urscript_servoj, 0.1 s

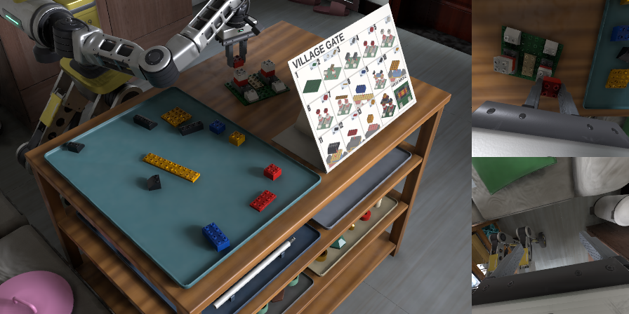R joints 43 97 -22 128 -73 103 -144, 281 -371 887, 0 0 -100, 0 -100 0, 110. L joints 99 102 57 83 95 113 -107, -296 511 892, 0 -1 -100, 98 -22 0, 31. Torso joints 238. Base. Camera 606 1448 1691, -51 -54 -67, -71 70 -2
servoj([0.7490, 1.6971, -0.3924, 2.2294, -1.2703, 1.7941, -2.5181]) # right
rq_move(0) # right
servoj([1.7342, 1.7831, 1.0024, 1.4531, 1.6521, 1.9743, -1.8597]) # left
rq_move(184) # left
set_torso([0.238])
set_base([0.000, 0.000, 0.0000])

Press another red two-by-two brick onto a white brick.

servoj([0.7486, 1.6947, -0.3911, 2.2296, -1.2716, 1.7960, -2.5167]) # right
servoj([1.7081, 1.8434, 1.0071, 1.3843, 1.6960, 1.9948, -1.8830]) # left
rq_move(206) # left
